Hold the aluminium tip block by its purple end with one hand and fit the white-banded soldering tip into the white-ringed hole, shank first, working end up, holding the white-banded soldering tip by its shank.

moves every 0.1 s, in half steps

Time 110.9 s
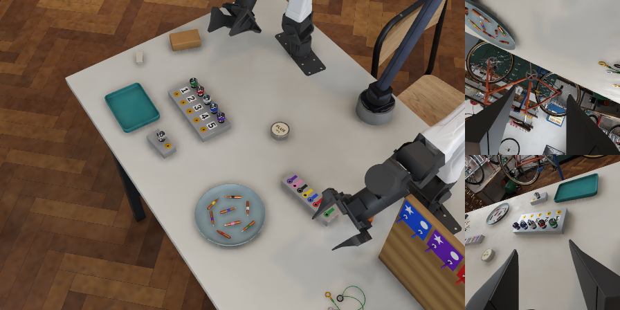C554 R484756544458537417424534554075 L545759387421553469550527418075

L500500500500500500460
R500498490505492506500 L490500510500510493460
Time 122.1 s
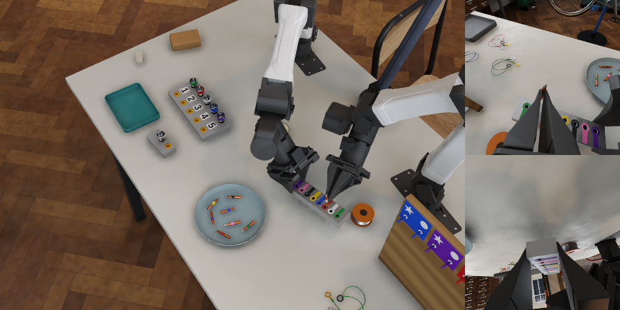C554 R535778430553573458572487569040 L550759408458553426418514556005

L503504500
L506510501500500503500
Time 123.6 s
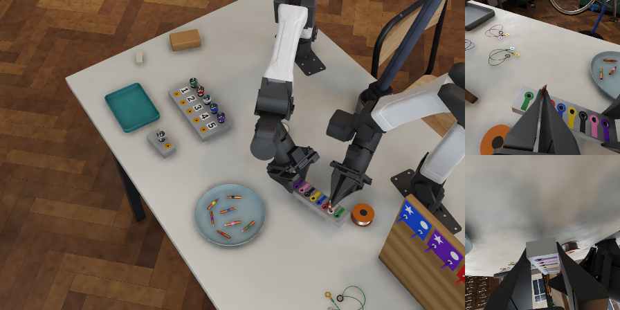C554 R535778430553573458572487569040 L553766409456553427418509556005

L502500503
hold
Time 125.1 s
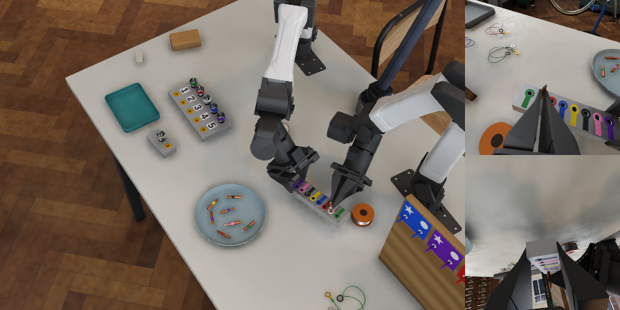C554 R535778431554574459571487569040 L554769410456553427418509556005

L503512500
L501510502
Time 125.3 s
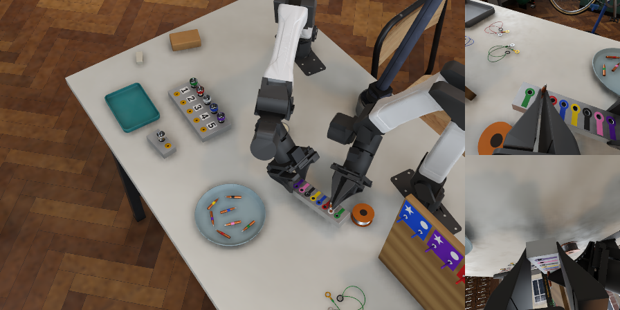C554 R535778431553574459571487569040 L554770410456552427418509556005

L500508500
L500506500
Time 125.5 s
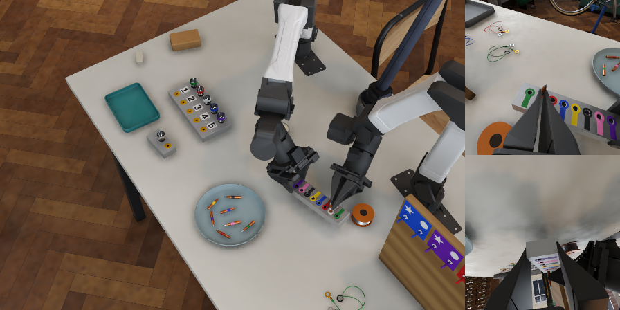C554 R535778431553574459572487569040 L554770410456552427418509556005

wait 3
L501506502503500500500
L501508502506500501500
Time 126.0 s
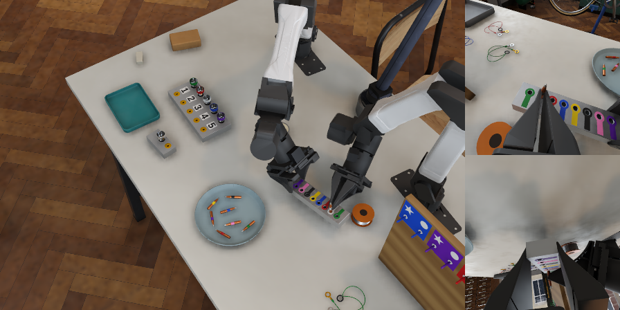C554 R535778431553574459572487569040 L554770410456552427418509556005

L503510500506498501500
L501510502506500501500
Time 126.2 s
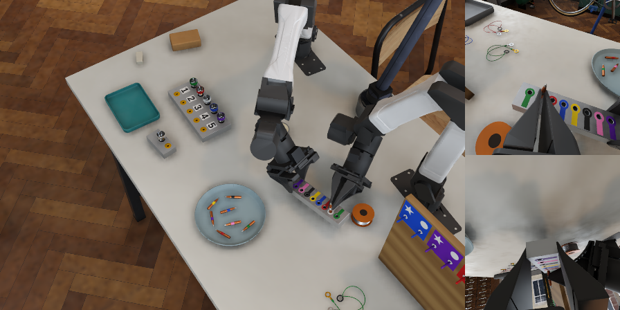C554 R535778431553574459572487569040 L554770410455552427418507556005

hold
L501508502504500499500
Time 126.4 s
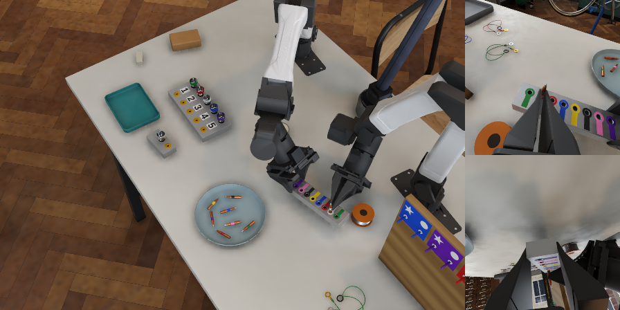C554 R534778431553574459572487568040 L554770409454552428418506556005

hold
hold
L501504502502500499515
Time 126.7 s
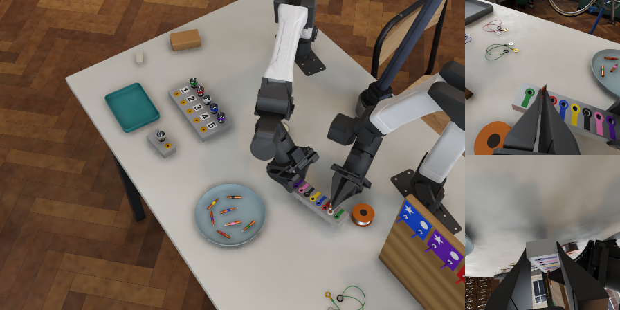C554 R534778431553574459572487568040 L554770409455552428418506556005

L501502502500500500500
L500500500
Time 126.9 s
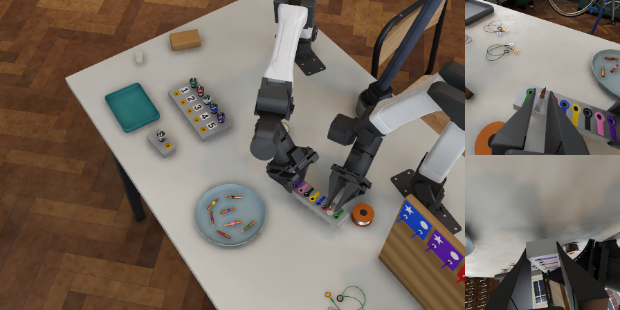C554 R534778431553574459572487568040 L554770409455551427418507556020

hold
L498500501
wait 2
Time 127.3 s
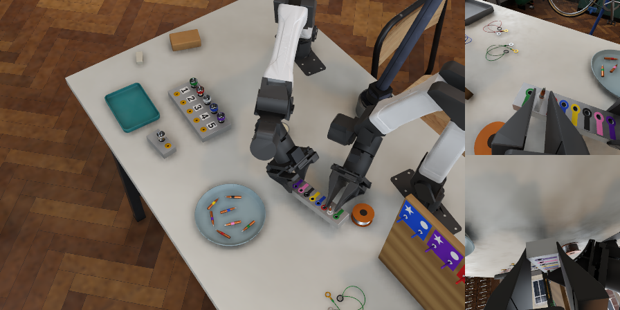C554 R534778431553574459572487568040 L554770409454551427418506556020

L508496511
L517492523
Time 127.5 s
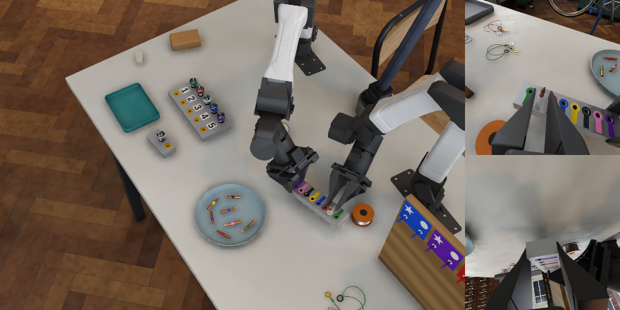C554 R534778431553574459572487568040 L554770411454552428418506556020

L523484535
R509478478 L527476543
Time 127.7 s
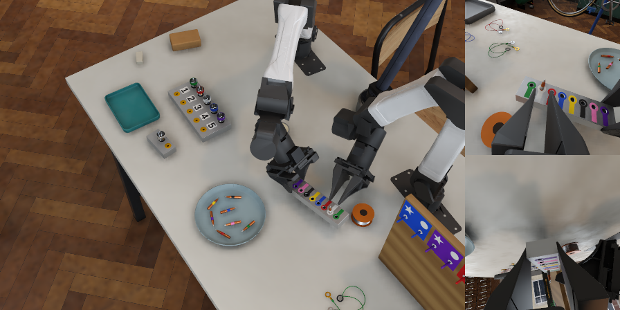C554 R534778431553574459572487568040 L557768414454552428418506557020

R500476470489498498500 L527470547
R492476459490502503500 L528468544
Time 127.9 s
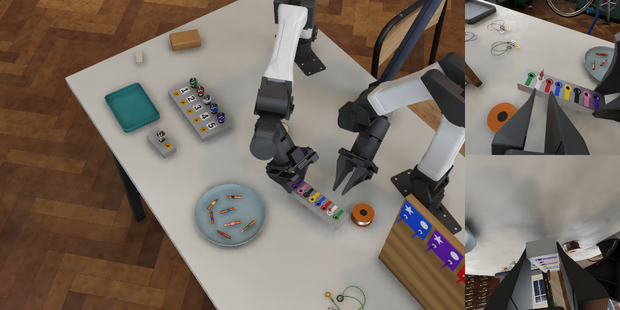C554 R534778430552574458572488568040 L558766418454552428418506557020

R480492453494506509500 L523472535
R475508453498508511500 L519476526
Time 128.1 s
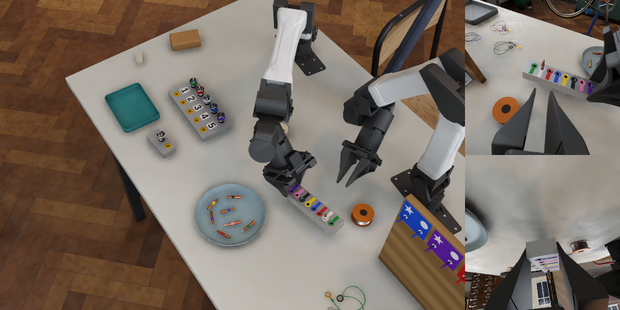C554 R531778426547577457575491566040 L561763422454552428418506557020

R484522465 L515482516
R497526475493502500500 L511488512
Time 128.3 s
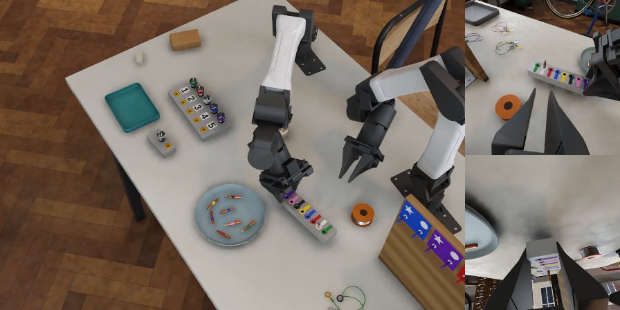C554 R529781424544580458576492564040 L562762423454552428418506557020

R505516484490498497500 L508494507
R505506484492498499500
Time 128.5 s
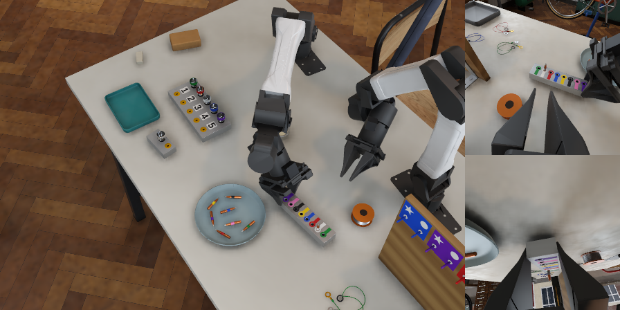C554 R529784425543580458577492564040 L563761424454552428418506556020

R506500485
R504500485494498499500
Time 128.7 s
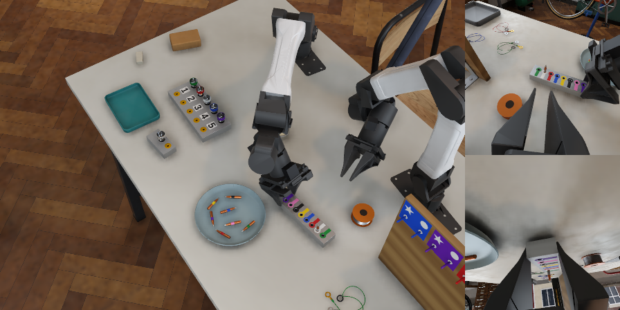C554 R529785425542581459577492564040 L563761424454552428418506556020

R504502485494498499500
R503504488496498501500
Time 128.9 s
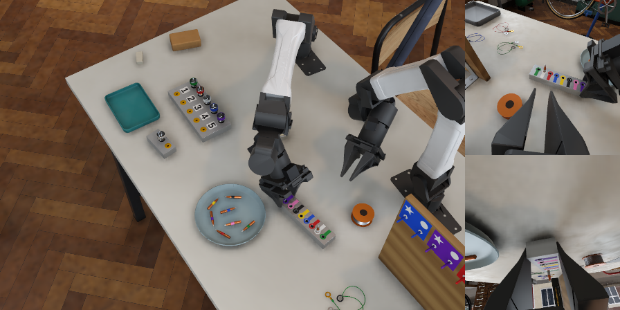C554 R529786424542580458576493564040 L563761424454552428418506556020

R501504492
R501504494498498501500
hold
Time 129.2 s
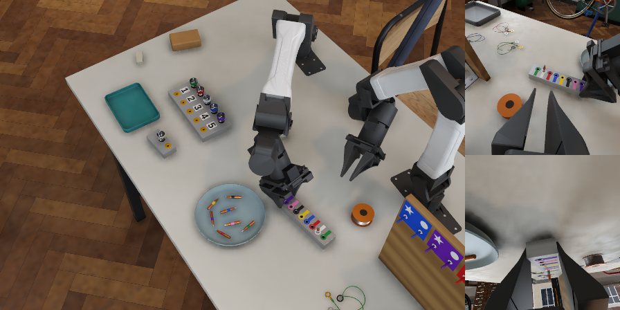C554 R529786424542580458576493564040 L563761424454552428418506556020

hold
hold
R502502496498498501526
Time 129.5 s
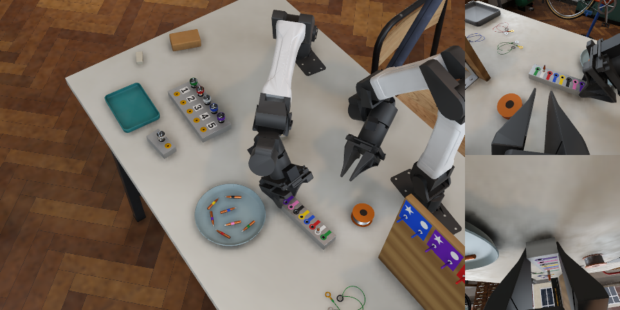C554 R529786424542580458576493564040 L563761424454552428418506556020

hold
hold
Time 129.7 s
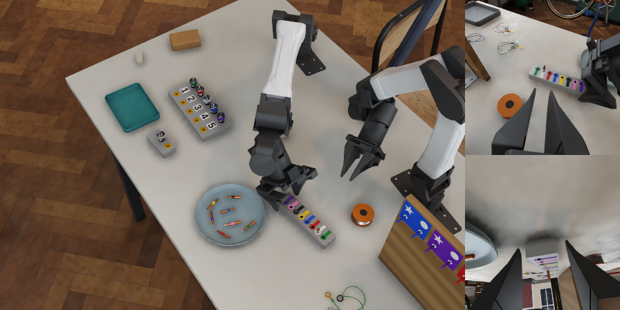C554 R529786424542580458576493565066 L563761424454552428418506556020

hold
R500500497
R500496497
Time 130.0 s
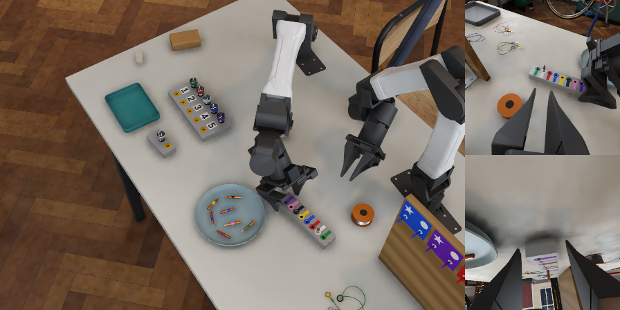C554 R529785423542580458576494565066 L563761424454552428418506556020

R500486500500500500500
R501470504
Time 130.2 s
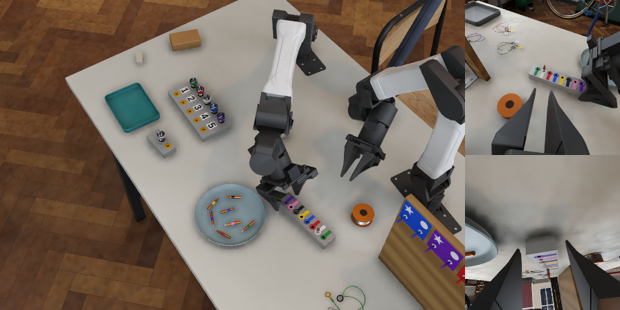C554 R529784423542580458576494565066 L563761424454552428418506556020

R502452513
R501438522498500501500
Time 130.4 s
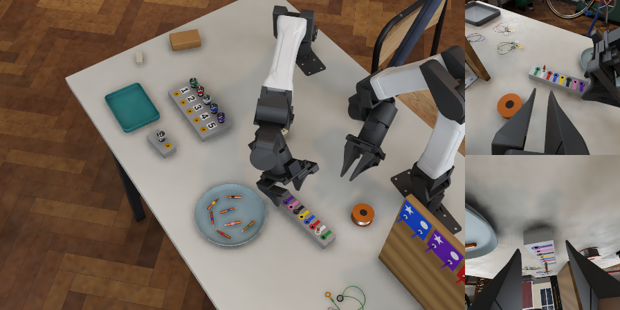C554 R529781424542580458576493565066 L563761424454552428418506556020

R503438530
R503446538
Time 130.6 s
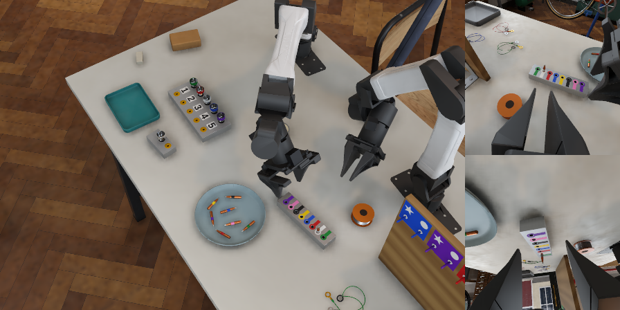C554 R529775427542580457576494565066 L563761424454552428418506556020

R503458540
R503470538
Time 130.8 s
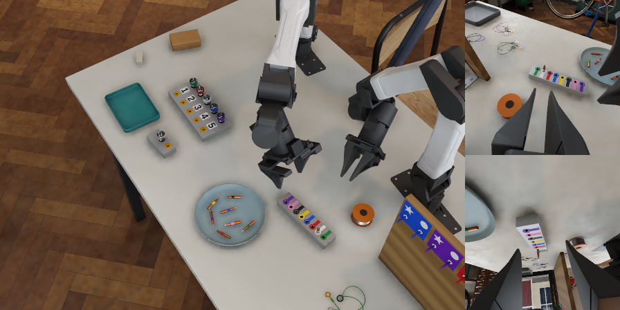C554 R529770431542580457576495565066 L563761424454552428418506556020

R503480530
R502486523
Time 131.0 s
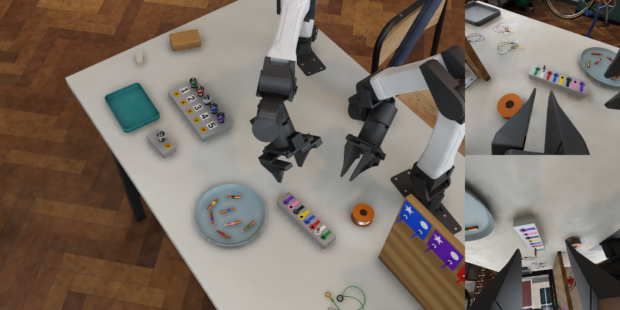C554 R530768434542580458576494565066 L563761424454552428418506556020

R501492514
hold
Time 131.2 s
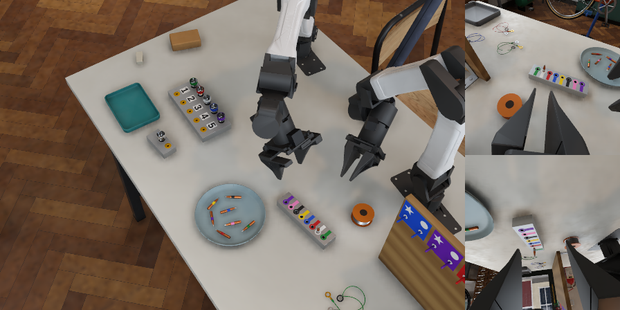C554 R530768435542580458576494565066 L563761424454552428418506556020

hold
hold
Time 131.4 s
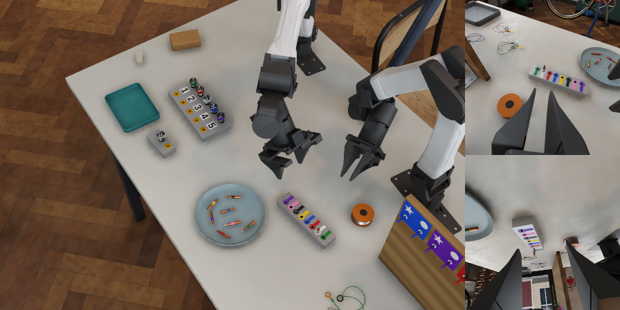C554 R530768435542581458576494564066 L563761424454552428418506556020

hold
hold
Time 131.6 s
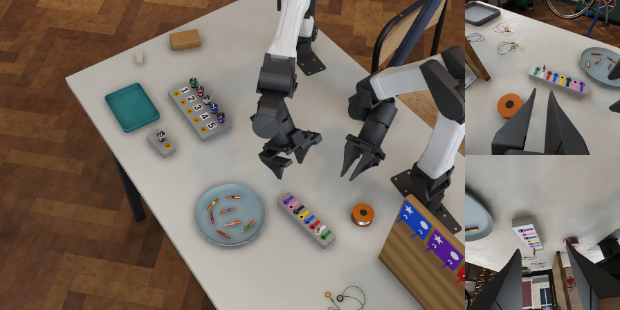C554 R530768435542581458576494564066 L563761424454552428418506556020

hold
hold
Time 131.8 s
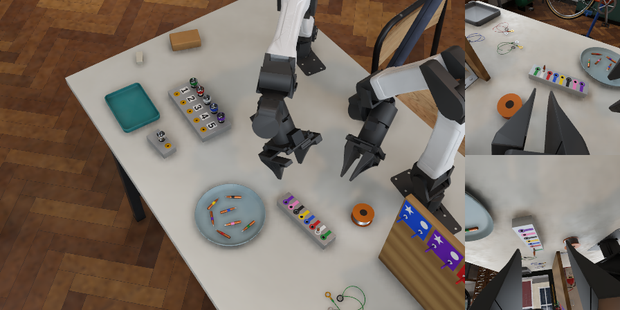C554 R530768435542581458576494564066 L563761424454552428418506556020

hold
hold
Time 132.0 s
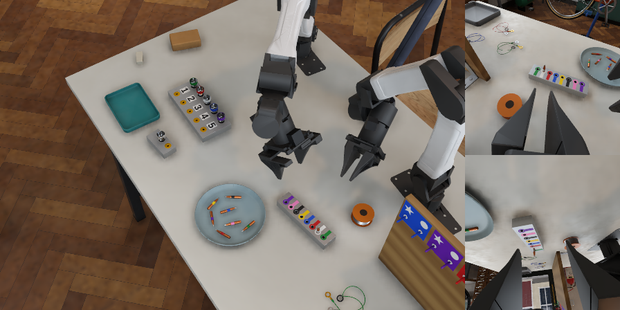C554 R530768435542581458576494564066 L563761424454552428418506556020

done
